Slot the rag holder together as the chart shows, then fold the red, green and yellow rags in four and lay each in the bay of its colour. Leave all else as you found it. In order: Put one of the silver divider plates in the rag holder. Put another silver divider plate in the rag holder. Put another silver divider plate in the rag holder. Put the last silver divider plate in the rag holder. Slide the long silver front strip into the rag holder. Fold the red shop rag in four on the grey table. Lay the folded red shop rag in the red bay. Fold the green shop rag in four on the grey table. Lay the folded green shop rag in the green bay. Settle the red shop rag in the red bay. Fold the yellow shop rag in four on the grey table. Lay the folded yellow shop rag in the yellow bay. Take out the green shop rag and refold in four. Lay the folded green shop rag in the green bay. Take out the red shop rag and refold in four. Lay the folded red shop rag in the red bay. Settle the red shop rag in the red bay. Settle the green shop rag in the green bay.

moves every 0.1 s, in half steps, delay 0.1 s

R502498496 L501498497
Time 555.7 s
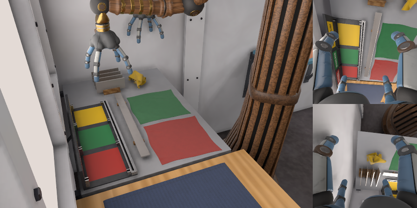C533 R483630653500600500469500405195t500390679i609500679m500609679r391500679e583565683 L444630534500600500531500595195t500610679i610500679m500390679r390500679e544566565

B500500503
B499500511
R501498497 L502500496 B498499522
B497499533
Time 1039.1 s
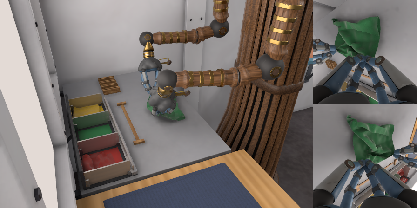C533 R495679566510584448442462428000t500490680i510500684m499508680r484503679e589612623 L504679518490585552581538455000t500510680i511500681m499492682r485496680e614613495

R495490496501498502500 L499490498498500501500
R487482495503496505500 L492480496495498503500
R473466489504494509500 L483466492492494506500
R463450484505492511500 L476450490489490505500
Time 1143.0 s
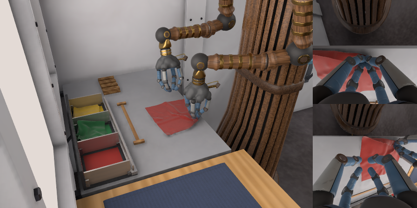C533 R516675563517591462460472413044t500468679i531500678m500531678r470500678e595610632 L548691523499600500591501459001t500511680i510501680m500491681r489499679e652607515

R456512457481496494500i512500500 L508512490t500500499i502499499m500497498r499501500
R477520477488498496500r493500500 L507510488t500506499i506499499m499492499r493501500
R493520493 L505508489t500512500i510499500m498486500r486501501
R502514499 Lt500520499i515500500m498478500r478502501
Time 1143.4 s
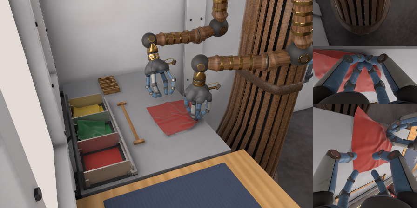C533 R507678555524584452461463416071t500454679i545500679m500545679r455500679e588612625 L549692521500600500591500459008t500515678i515500679m501487677r487499677e652607515

L502502496t500523499i519500501m498470501r472502501
L502490496t500517500i525500500m499466501r469501499
L498476497t500501501i514500500m500481501r482501500
L491454494507500503500t500500501i508500500m500497502r496499501
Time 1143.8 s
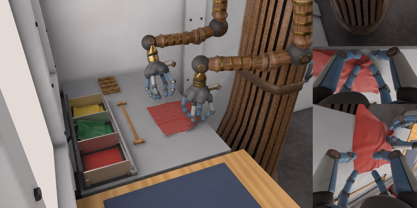C533 R507680555523585452461463416072t500454679i546500679m500546679r454500679e588612625 L549691520500600500591500459064t500539678i536500678m499456677r457501677e652607515

L482440491513498505500t500504501i505500501m501502502r501499502
L469448487520498508500t500510500i506500500m501501501r500499501
L458464485527496511500i505500500
L453476484532496512500i503500500m500499500r499500500
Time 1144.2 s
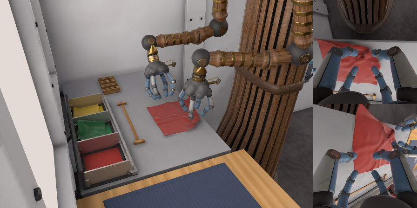C533 R508679555523585452461463416072t500454679i546500679m500546679r454500679e588612625 L544680519495599511591509461069t500544679i544500678m500455678r455500679e650608515

L452482487533496513500
L452482487533496513500
L457484486533496513500
L460496488531496513500
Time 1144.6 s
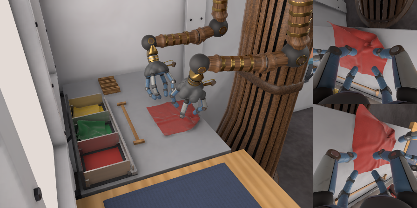C533 R507679555523585452461463416072t500454679i546500679m500546679r454500679e588612625 L532675517485593535591527468072t500546679i545500678m500454678r454500679e644610514

L467510491525496512500
L481520494516498509500
L495524496
L501516497
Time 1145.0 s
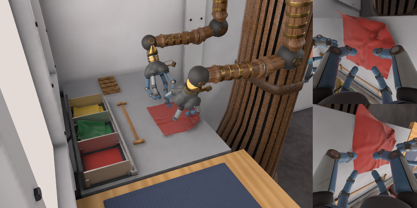C533 R507679555523585452461463416072t500454679i546500679m500546679r454500679e588612625 L526678515478585548589537474072t500546679i545500678m500454678r454500679e640611512

L503504501500498500500
hold
R503500501
hold
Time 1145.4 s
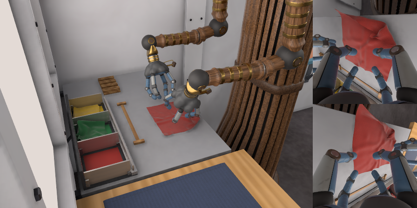C533 R508680555523585452461463416072t500454679i546500679m500546679r454500679e588612625 L526679515478585548589537475072t500546679i545500678m500454678r454500679e641611513

hold
R502498499 L502500499
L501500497
hold
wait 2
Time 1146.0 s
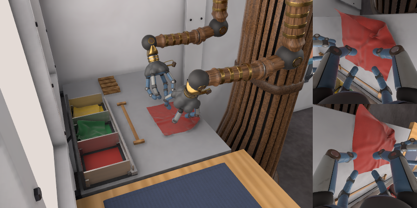C533 R508679555523585452461463416072t500454679i546500679m500546679r454500679e588612625 L526679515478585548589537475072t500546679i545500678m500454678r454500679e640611512

L507500495500502500500t500499500i498500500m500501500r502500500
R504498499t500501500m500498500r501500500 L511504488500504500500t500496499i494500499m500505499r506500499
R512500497500502500500i499500500m500499500 L519508478500508500500t500499500i499500500m500501500r501500500
R524502493500504500500 L524514471500510500500t500496499i495500499m500505499r505500499
R544506490501506502500 L522526475500508500500t500501501i503500501m500499501r498500501
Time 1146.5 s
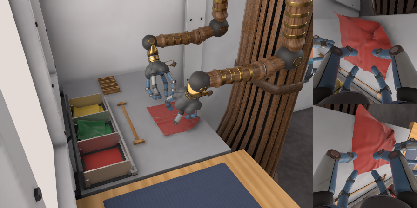C533 R509680554523585452460463416070t500455679i545500679m500545679r455500679e590612627 L528681512480585549588538471068t500544678i542500678m500457678r457500678e640611512

R558512485499508503500 L514534485
R551524489498508501500 L508528494
R534534494498506501500 L507520500
R517534496 L511512505m500499500
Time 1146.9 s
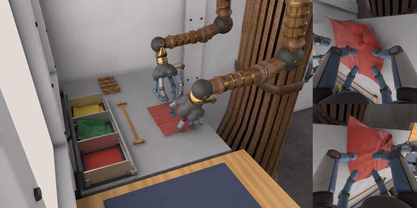C533 R519684552519585451456463418070t500455679i545500679m500545679r455500679e598609633 L531687509481585550587538469068t500544679i544500679m500456679r456500679e640611511

R506526498 L519504506
R500514500 L522500507
L522502507
L513504505t500502500
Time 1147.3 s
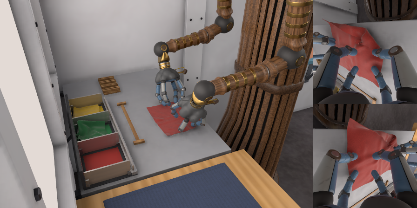C533 R520688552519585451455463419068t500457678i545500679m500545679r456500679e598609633 L535688510481585550587537469068t500543679i544500679m500455679r456500679e643610513

Rt500501501i498500500m500497500r503500500 L507504503t500498500i497500500m500503500r503500500
Rt500503501i496500500m500494500r505500500 L503504501t500496501i495500500m500505500r505501500
R501502502t500503501i496500500 L502504499t500497501i495500500r505501500
R499502503t500504500i496500500m500494500r505500500 L501504497t500497501i495500500m500505500r505501500
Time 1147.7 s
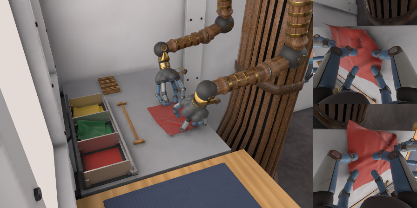C533 R520689552519585451455463419062t500460679i542500679m500541679r459500679e598609633 L536689510481585549588537469061t500539678i541500679m500458679r460499679e644610514

R501502504t500504500i496500500m500494500r505500500 L502504496t500496500i495500500m500505500r505500500
R501502504t500504500i496500500m500494500r505500500 L501504494t500496501i495500500m500505500r504500500
R501502504t500504500i496500500m500494499r505500500 L501504494t500496501i494500500m500505500r504500500
R498502504t500504500i496500500m500494499r505500500 L501502494t500497501i494500500m500505500r504501500
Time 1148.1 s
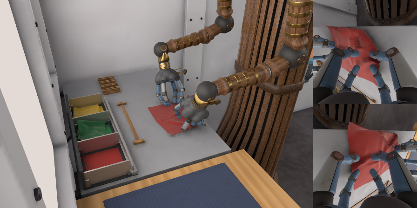C533 R520689553519585451455463419049t500466678i538500679m500535679r464500679e598609633 L536689510482585549588537469049t500532678i536500679m500464679r466499678e644610513

R499502506t500503501i496500500m500494500r505500500 L504504495t500496501i494500500m500505500r504501501
R501502504t500503501i495500500r505499500 L504504495t500496500i494500500m500505500r504501500
R501502504t500503501i495500500m500495500r505499500 L504504495t500496501i494500500m500505500r504501501
R501504504t500504500i495500500m500495500r505500500 L502504496t500496500i494500500m500505500r504501500
